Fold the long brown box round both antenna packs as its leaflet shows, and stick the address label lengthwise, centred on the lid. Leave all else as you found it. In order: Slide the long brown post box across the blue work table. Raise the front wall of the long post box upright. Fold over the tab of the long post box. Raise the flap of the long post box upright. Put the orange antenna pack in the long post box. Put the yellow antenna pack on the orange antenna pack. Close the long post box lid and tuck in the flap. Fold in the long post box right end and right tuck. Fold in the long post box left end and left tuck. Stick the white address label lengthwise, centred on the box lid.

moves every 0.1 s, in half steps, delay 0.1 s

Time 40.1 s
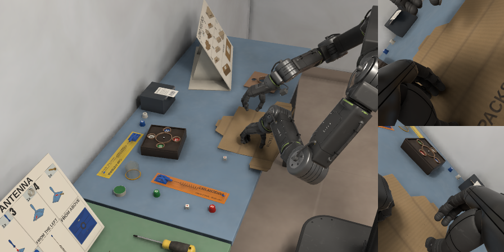C537 R556761624489599501401489509026t513522604i518559605m503561605r490560602l477561592e639725674 L556784600499600501575501434047t511491604i517432605m504431605r490430602l477428592e582733510

R380528531497514470500t501514497i500494499m500497499
R384540533496516468500t500499500i500499500m500499500
R388548538494516469500t500505499i500496500m500497500
R402548537495514474500t499493502i500502501m500499501
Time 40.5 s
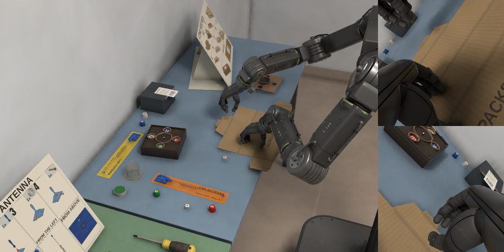C537 R533766630511599498402511518016t513527603i518555605m503557605r490557602l477559592e620720664 L556784600499600501575501434047t511491604i517432605m504432604r490430602l477428592e582733510

R438534524498510484500i500502500
hold
hold
R500502503t500499500
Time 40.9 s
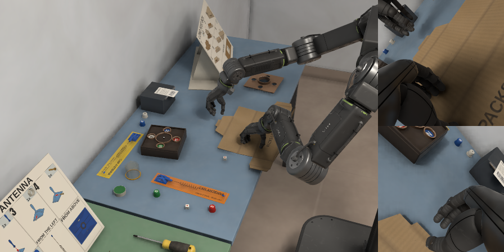C537 R523771633521598495405522523021t512523605i518556605m503556606r490557602l477559592e608715653 L556784600500600501575501434047t511491604i518432605m504432604r490430602l477428592e582733510

hold
hold
R498518501500504497500
R498532501499506496500
R497544500498508494500
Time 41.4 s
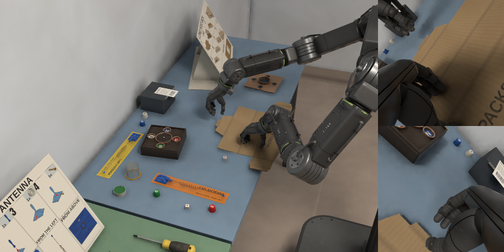C537 R523771634520598495405521523022t512522605i518557605m503556606r490557602l477559592e608715652 L556784600500600501575501434047t511491604i517432605m504432604r490430602l477428592e582733510

R497546500498508494500
R496546498498508494500
R499544498498508494500
R505530496499506496500
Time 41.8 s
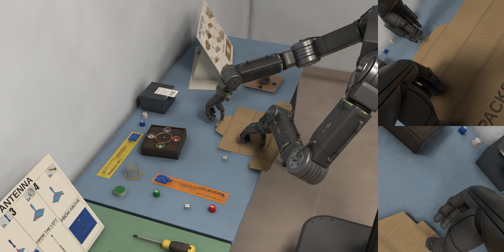C537 R522780633524597493407525527022t512522605i518557605m503556606r490557602l477559592e605715646 L556784600500600501575501434047t511491604i517432605m504432604r490430602l477428592e582733510

R511516494
R518504494
R519502495
R516504498504500509500e524518532
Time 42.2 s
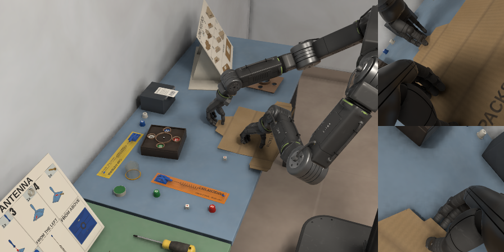C537 R524783632526596492408527530022t512522605i518557605m503556606r490557602l477559592e605716644 L556784600500600501575501434047t511491604i518432605m504432604r490430602l477428592e582733510

R510506497507500520500
R509508498508500527500
R509508498507500530500i500499500m500500499
R509508498510500530500i500498500r500498499
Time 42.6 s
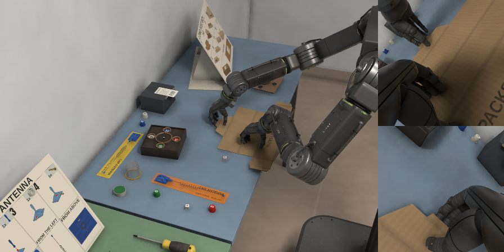C537 R525784632517598495406517530022t513522605i518558605m503557606r490558602l477559592e610720650 L556784600500600501575501434047t511491604i518432605m504432604r490430602l477428592e582734509

R508510497509500528500t500499500
R509510496507500522500
R512512496i500496500m500498499r500497500
R514512495502500506500
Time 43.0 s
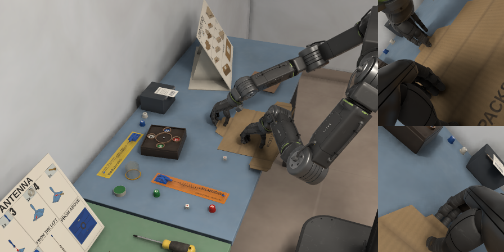C537 R526784632500600500405500531023t512523604i518558606m503558606r490558602l477559592e616724654 L556784600500600501575501434047t511491603i518432605m504431604r490430602l477428592e582734510

R516510495t501496501m500497499
Rt501494501i499496499
R510508497t501491502
Rt501490502i499495498m500497499
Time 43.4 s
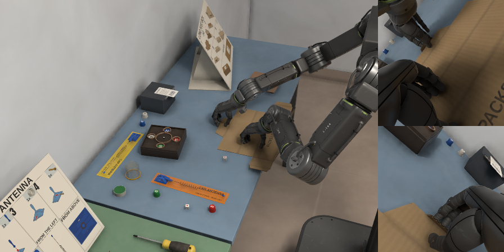C537 R528784631497600501405497531018t513528603i518558606m503558605r490557602l477559592e618725655 L556784600500600501575501434047t511491604i517432605m504432604r490430602l477428592e582734509

Rt501489502
Rt501488502i500494498m500496499
Rt501487503r499499499
Rt500492502i500496499m500498500r500498499l500498500
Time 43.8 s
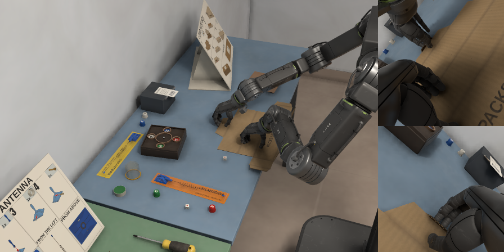C537 R528784631497600501405497531019t513527603i517558605m503558605r490556602l477559592e619726655 L556784600500600501575501434047t511491604i518432605m504432604r490430602l477428592e582734509

Rt500500501r500496500l500495500
R502508499t500502500i500496499m500498499
R491502504499500496500t500499500i500497499m500499499r500500501l500499500
R482494509498498491500t500494501i500501500m500501500r500504500l500505500
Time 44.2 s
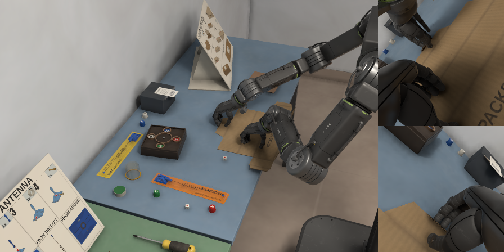C537 R528784631497600501405497531018t513527603i517557605m503558606r489554602l476555592e619726655 L556784600500600501575501434047t511491603i518432605m504432604r490430602l477428592e582734510

R483490508495498481500t500487501i500509500m500508500r500512500l500511500
R494488505491496472500t500493501i500504501m500503501r500506500l500506500
R503486500489496466500t500490500i500507500m500507500r500508500l501508500
R507488500489494466500t500489500i500509500m500510500r500510500l501511500
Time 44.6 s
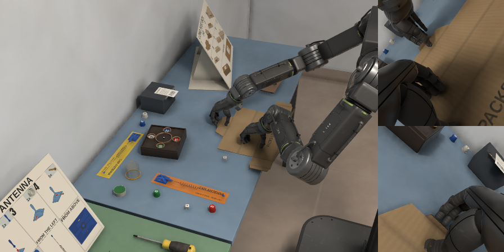C537 R526783632507600498405507530032t513518605i517562605m503562605r489562603l476563592e614722653 L556784600500600501575501434047t511491604i517432605m504432604r490430602l477428592e582734509

R504490499492496476500t500486500i500513500m500513500r500512500l500514499
Rm500510500r500510499
hold
hold
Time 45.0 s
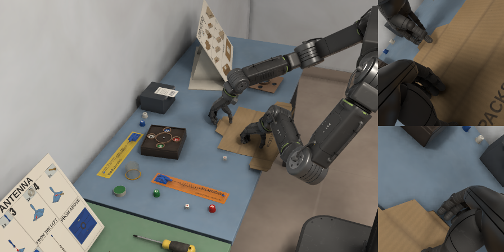C537 R528781632523597494406524526056t513505605i517574606m503574606r489574603l476577591e610719652 L556784600500600501575501434047t511491604i518432605m504432604r490430602l477428592e582734509

Rr500501500
R502502499
R504504499
R510508497
R521506491
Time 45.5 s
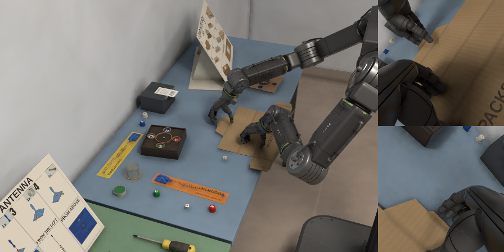C537 R528781632523597494407524526060t513503605i517575605m503576605r489576602l476578591e610719652 L556784600500600501575501434047t511491604i518432605m504432604r490430602l477428592e582734509

R529504488501500502500
R527498492504498512500
R519494495507496522500e538514537
R516494498509494531500
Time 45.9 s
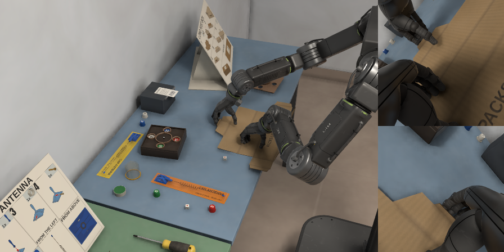C537 R532782630521598495406521527063t513503605i517578605m503577605r489577602l476578591e614721654 L556784600500600501575501434047t511491604i518432605m504432604r490430602l477428592e582734509

R516494498508494534500i500495501m500497500
R516494498508494534500
R516492495508494534500i500493501m501495500r501498500
R526484491507496532500
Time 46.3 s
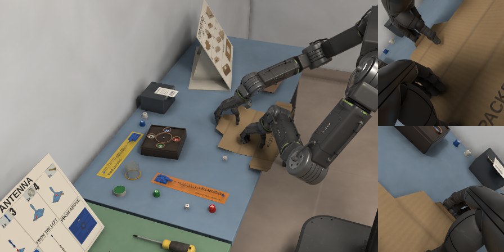C537 R533780630501600500403501524064t513503605i517580605m503579605r489578602l476578591e621724660 L556784600500600501575501434047t511492604i518433605m504432604r490430602l477428592e582734509

R535478486505498526500i501491500r500497501
R539482485503498518500i501490500m500494499
R538492484i501488500m500492499
R532498486i500490500
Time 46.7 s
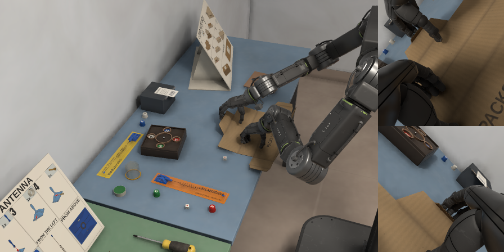C537 R536777629485599504404485522064t513503605i518580605m504579605r490577602l476578591e629728664 L556784600500600501575501434047t511492604i518433605m504432604r490430602l477428592e582733509

R526502488499500498500r500501499
R524506489498500494500m500500501
R523510490497500490500i500496501m500503501
R523514490496500485500i500497501r500501500
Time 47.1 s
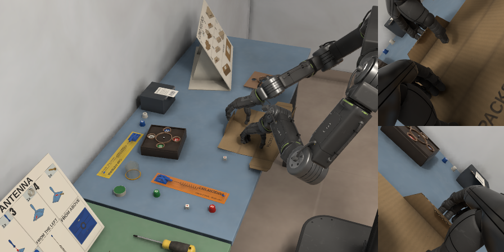C537 R542776627483598504404483522057t513503605i518573605m503572604r489575602l476578591e633729665 L556784600500600501575501434047t511492604i518433605m504432604r490430602l477428592e582734509

R518514494498500484500i500498501
R502504499496500485500m500501500
R486494505496500485500i500499500
R474486509496500485500m500501500
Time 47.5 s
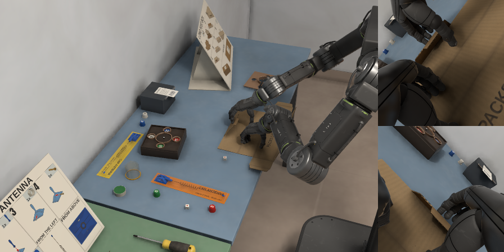C537 R546778626492600502403492522059t513503605i518573606m503575605r489576602l476578591e633729665 L556784600500600501575501434047t511492604i518433605m504432604r490430602l477428592e582734509

R470486510498500484500i499500500
R468494511497500482500i500501500e458476494
R468502511495500481500i500501500
R468508511494500479500i500501500
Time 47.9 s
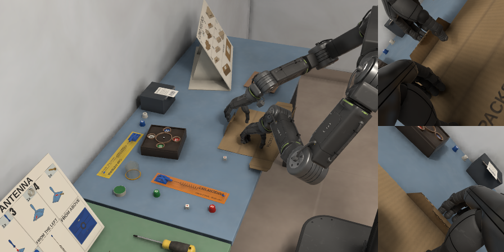C537 R541776627501600500402501522059t513503605i517573606m503576605r489576602l476578591e627726664 L556784600500600501575501434047t511492604i518433605m504432604r490430602l477428592e582734510

R470512510495500476500i500501500
R479524506495500474500i500502500
R490534503494500472500
R498530501495500481500
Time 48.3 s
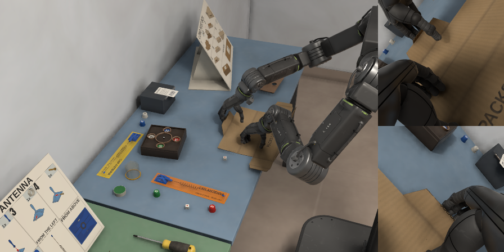C537 R537778629515599497404516522060t513503605i518575606m503576605r489576602l476578591e619723660 L556784600500600501575501434047t511492604i518433605m504432604r490430602l477428592e582734509

hold
hold
hold
R500500500
hold
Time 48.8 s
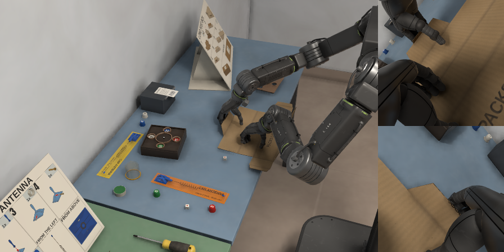C537 R537782629524597495405524521061t513503605i518576606m503576605r489576602l476578591e617722658 L556784600500600501575501434047t511492604i518433605m504432604r490430602l477428592e582734509

R506500498
R515500493
R524502492500502500500
R528502491
R528488491
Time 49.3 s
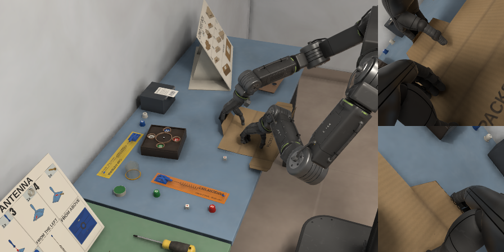C537 R539782628523597495405524522061t513503605i518576606m503576605r489576602l476578591e618723659 L556784600500600501575501434047t511492604i518433605m504432604r490430602l477428592e582734509

R526464491500500503500
R530446490501496504500i500496500e518490534
R539440488500488507500i500493501m500496500e518476549
R547446486502482509500i500491501m500494500e519466558
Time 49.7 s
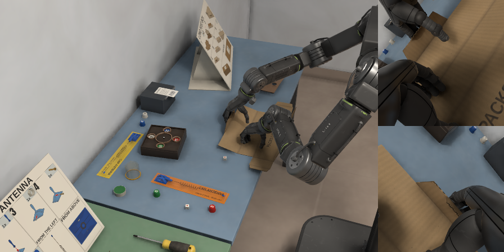C537 R543777627521598495405522522066t513503605i518582605m503580605r489577602l477578591e621723662 L556784601500600501575501434047t511492604i518433605m504432604r490430602l477428592e582734509

R553452484501480512500i500489501m500493500r500498500e523464560
R534478489502488509500i500488501m500492500r500499500e515476539
R497512500501500504500i501487501m501492500e498490507
R461534512499512498500i501488501m501493500
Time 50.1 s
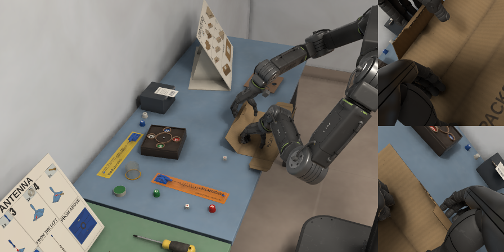C537 R550768625514599499402514513064t513503605i517580605m503578605r489576602l477578591e625718672 L556784600500600501575501434047t511492604i518433605m504432604r490430602l477428592e582733509

R442538516498518497500i501488501
R444522515500516507500i500489501 L499504496
R450500510504510522500i500491500 L499476496
R458484507507504532500i500496500m500503500 L499440496
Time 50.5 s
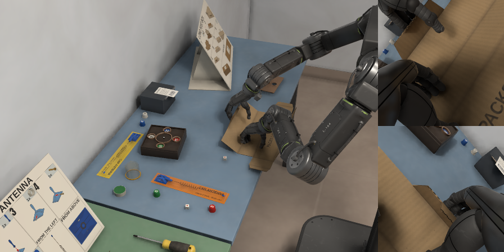C537 R542773627513599497403513521056t513503605i518570606m504571605r489576602l477578591e621718668 L556784600500600501575501434047t511492604i518432605m504431604r490430602l477428592e582733509

R462478506509500536500i500505500m500504500 L500404497
R463482508508500527500i500508500 L496398485e469470483
R460490513505500516500i500508500m500502500 L486410468502498503500e470464467
R455498517 L471434442504498505500t500503500i500498500m500498500r500498500l500498500
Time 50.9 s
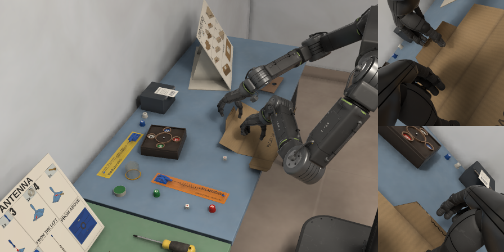C537 R534770629494600501403494523058t513503605i518571606m504574605r489576602l477578591e621719667 L556771599499600501575502434047t512490604i517431605m504431605r490430602l477428592e580731507

R452500519 L456456416505496506500t500501500i500500501m500500501r499500500l500499500
R453500518 L448470396506496508500t500504500i500496500m500496500r500496500l501499500
R455498517 L445476388506496508500t500501500i500500501m499500500r500500499l500498500
R455498520 L445476388507496510500t500505500i500496500m500496500r500496500l500496499
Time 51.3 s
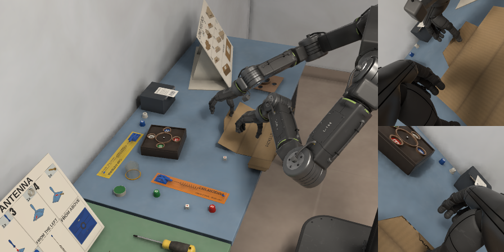C537 R526770632492600502403492523060t513503605i518575606m504575605r489576602l477578591e617718664 L549762587495600504576506436050t512492604i517429605m504429605r489429602l477427592e578723494

R455498520 L444478390507494510500t500501500i501500500m500499500r500500501l500499500
R465498517 L444478390507494510500t500505500i500495499m500495500r500495500l500497499
R480498510 L444478390506494508500i500496500
L458482412505496506500m500497500
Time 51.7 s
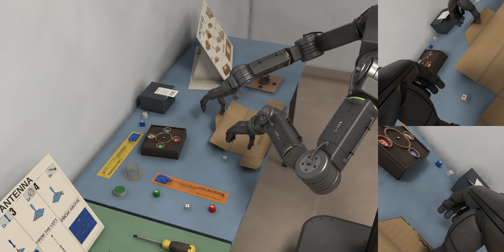C537 R517770635492600502403492523060t513503605i518576606m504575605r489576602l477578591e612715660 L539758567489599508578514438056t512495604i518427605m503426605r489426603l477425592e582710476

L477488450i500499500r500499500
hold
hold
hold
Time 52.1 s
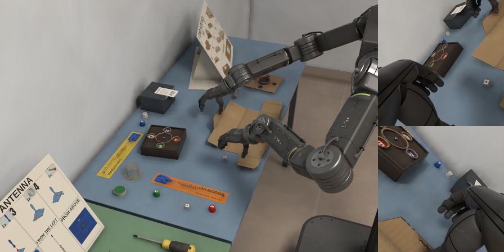C537 R516770635492600502403491523060t513503605i518576606m504575605r489576602l477578591e612715659 L533756556487599511578517440062t512498604i518423605m503423605r489423602l477422590e585700469

hold
hold
hold
R506498501 L506498501
R508498501
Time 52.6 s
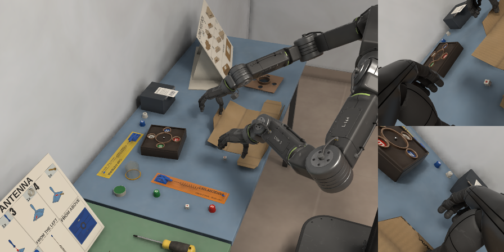C537 R516770635492600502403491523060t513503605i518576606m504575605r489576602l477578591e612715659 L533756556487599510578517440062t512498604i518423605m503423605r489423602l477422590e585700469

hold
hold
hold
R516478495
R528456491
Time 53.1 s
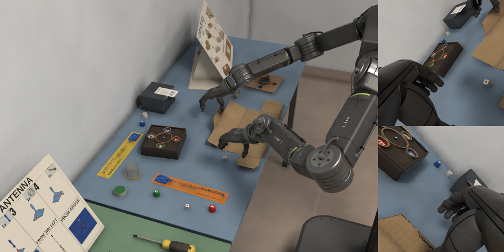C537 R517770635492600502403491523060t513503605i518576606m504575605r489576602l477578591e612715660 L533756556487599510578517440062t512498604i518423605m503423605r489423602l477422590e585700469

R530432493
R523422500t500502500i500499500m500499500r500499500l500499500
R529430518t500505500
R545450536498496501500t500502500m500498500r500498500l500499500
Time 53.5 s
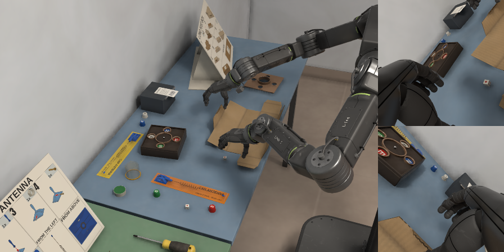C537 R521760634491600502403491523060t513503605i518575606m504575605r489576602l477577591e614714665 L533756556487599510578517440062t512498604i518423605m503423605r489423602l477422590e585700469

R569474558500494503500t500504500i500498500r500498500l500498501
R586490573501492504500t500513499i499493500m500495500r500496500l500496501e586492580
R596500580501492504500t500502500i500497500m500497500e599488583
R600502582501492504500t500506500i500497500m500497500r500496500l500496500e605482578
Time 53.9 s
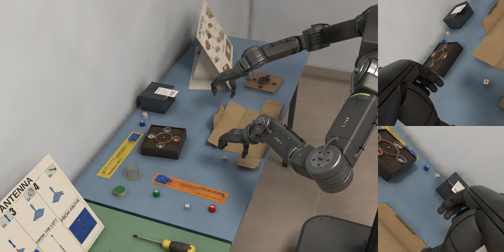C537 R531754642489599502403489520051t513509605i518573606m504573605r489573602l477575592e624712676 L533756556487599510578517440062t512498604i518423605m503423605r489423602l477422590e585700469

R602502581501492504500t500497500i500498500m500498500e609478570
R599502580501492504500t500501500m500497500r500497500l500498500
R601502579501492504500t500502500m500499500r500497500l500498500
R602502578501492504500t500507500i500498500m500499500l500498500
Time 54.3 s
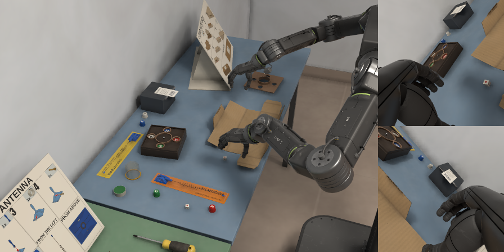C537 R547754656486599502402486515045t513512604i518569606m504569605r489569602l477571592e643709689 L533756556487599510578517440062t512498604i518423605m503423605r489423602l477422590e585700469

R608502569t500504500r500499500l500499500
R614504557500496503500t500497500i500501500m500501500r500502500l500502500
R619504537498500501500t500487500i500508500m499507500r500509500l500506500
R617504521t500486500i500509500m499508500r500510500l501506499
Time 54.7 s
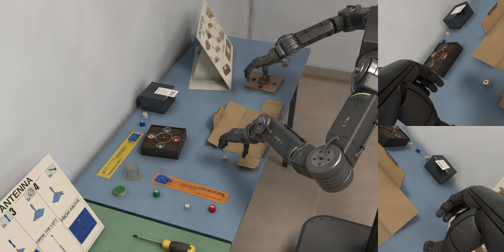C537 R565755669483599502402483512040t513516605i518567606m504568605r489568602l477570592e663701696 L533756556487599510578517440062t512498604i518423605m503423605r489423602l477422590e585700469

R584502509499502498500r500507500
Rm500503500l500504499
hold
hold
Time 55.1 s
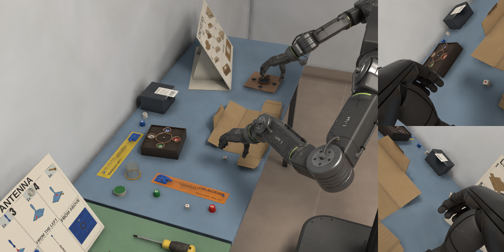C537 R581755671483598502402483513061t513503605i518576606m503576605r489577602l477576591e676693698 L533755556486599510578517440062t512498604i518423605m503423605r489423602l477422590e585700469

hold
B500501501
B504506509
B511517524
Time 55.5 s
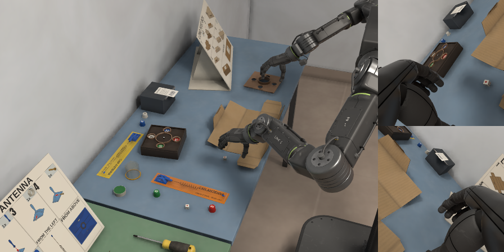C537 R581756672483599502402483513062t513502605i518576606m503576605r489577602l477578590e676693698 L533756556487599510578517440062t512498604i518423605m503423605r489423602l477422590e585700469

B518529541
B523540555
B527547564
B529551569
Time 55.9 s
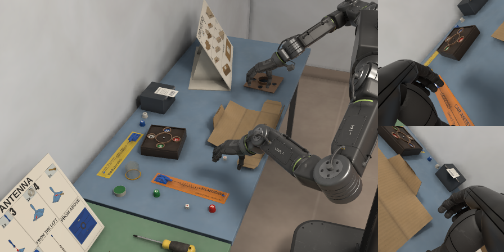C537 R561756655483599500401483502062t513502605i518576606m503576605r489577602l477578590e652694691 L526755535485599508584517449062t512498604i518423605m503423605r489423602l477422590e586700453

B528551569
B526547564
B522539554
B517529541
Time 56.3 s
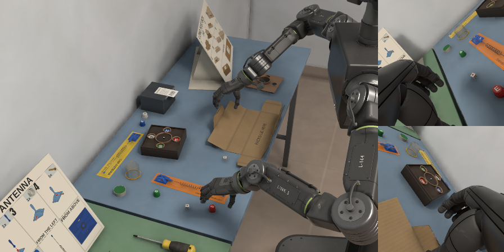C537 R530756622484599497403483485062t513502605i518576606m503577605r489577602l477578590e611693672 L517756497484599506592517464062t512498604i518423605m503423605r489423602l477422590e592700425

L505496506 B510517524
hold
hold
hold
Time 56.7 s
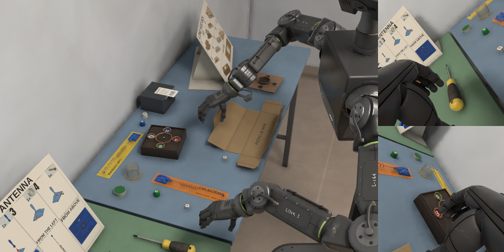C537 R516755600484599496405483475062t513502605i518576606m503577605r489577602l477578590e595693661 L515756475484599505595517474062t512498604i518423605m503423605r489423602l477422590e596700414

hold
hold
R499500496
hold
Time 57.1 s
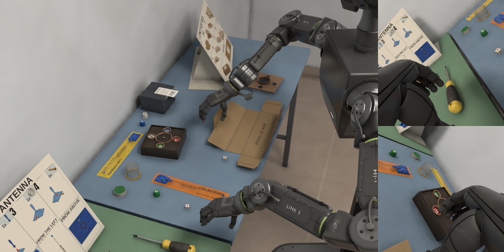C537 R517755601484599495405483475062t513502605i518576606m503577605r489577602l477578590e595693662 L516755476484599504595517474062t512498604i518423605m503423605r489423602l477422590e596700414

hold
R488502471500486500500
R473506438500470500500
R460508415502458499500
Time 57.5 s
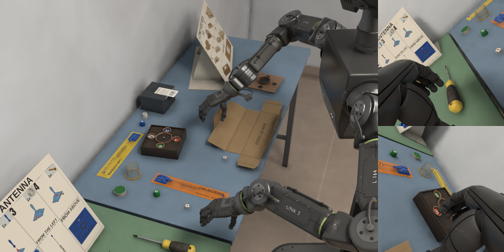C537 R516756600484599495405483473062t513502605i518576606m503577605r489577602l477578590e595694661 L516755476484599504595517474062t512498604i518423605m503423605r489423602l477422590e596700414

R458508409502456499500
R459506410500456500500
R461506409500456500500
R459506410501456502500
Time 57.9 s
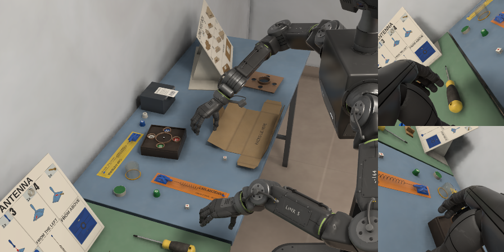C537 R509758585487599492415485450062t513502605i518576606m503577605r489577602l477578590e583701655 L516756476484599504595517474062t512498604i518423605m503423605r489423602l477422590e596700414

R459506410501456502500
R459506410500456500500
R459506410500456500500e416494436
R459508410500456500500
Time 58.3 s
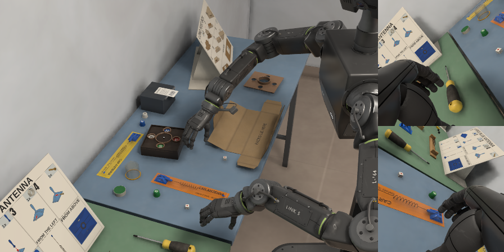C537 R503759571489599490429485431062t513502605i518576606m503577605r489577602l477578590e570703646 L516756476484599504595517474062t512498604i518423605m503423605r489423602l477422590e596700414

R459508410501456502500
R459508410500456500500
R463506415500458500500
R475502441500470500500
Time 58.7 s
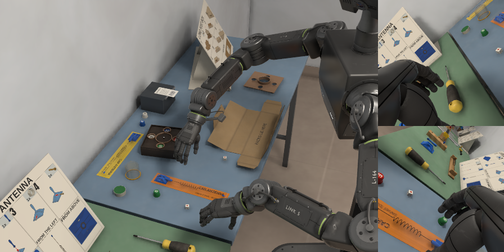C537 R495761553493599488453486413062t513502605i518576606m503577605r489577602l477578590e556703632 L516756476484599504595517474062t512498604i518423605m503423605r489423602l477422590e596700414

hold
hold
hold
hold
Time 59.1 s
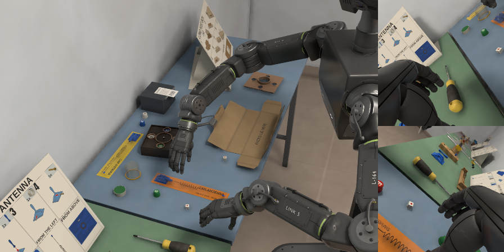C537 R491762545495599487465486408062t513502605i518576606m503577605r489577602l477578590e551704624 L516756476484599505595517474062t512498604i518423605m503423605r489423602l477422590e596700414

R503540500510500497500
R503578498520500493500t500501500i500499500m500499500r500499500l500499500
R505598496521500491500t500505500
R503590498518500494500t500502500m500498500r500498500l500499500
